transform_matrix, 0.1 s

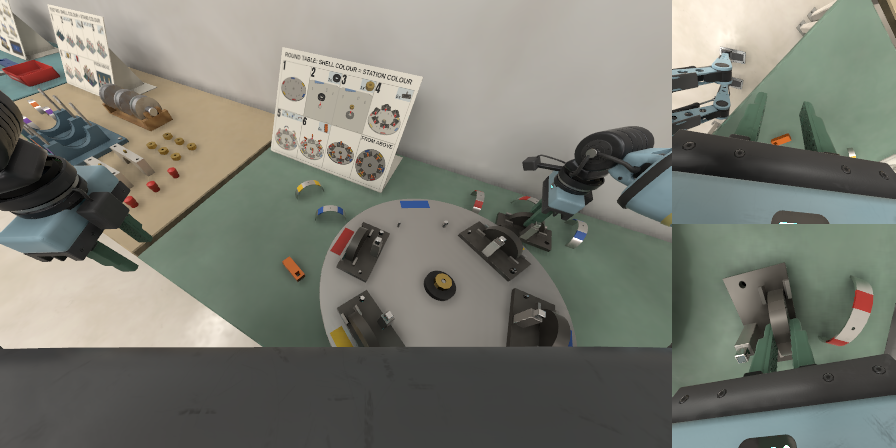R 524 -496 859, -1 -1 -100, 87 -50 0, 16. L 354 313 1008, 1 1 -100, 100 4 1, 40. Base. Head 0 54. Camera 183 -1 1313, 59 0 -81, 0 -100 0
right matrix: 0.497 0.868 -0.006 0.524 0.868 -0.497 -0.012 -0.496 -0.013 0.001 -1.000 0.859; gripper: 0.016
left matrix: -0.041 0.999 0.005 0.354 0.999 0.041 0.006 0.313 0.005 0.005 -1.000 1.008; gripper: 0.040
base: 0.000 0.000 0.000
head: -0.002 0.944

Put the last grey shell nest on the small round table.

right matrix: 0.481 0.876 -0.006 0.524 0.876 -0.482 -0.012 -0.487 -0.013 0.001 -1.000 0.891; gripper: 0.000
left matrix: -0.041 0.999 0.006 0.353 0.999 0.041 0.005 0.313 0.005 0.006 -1.000 1.008
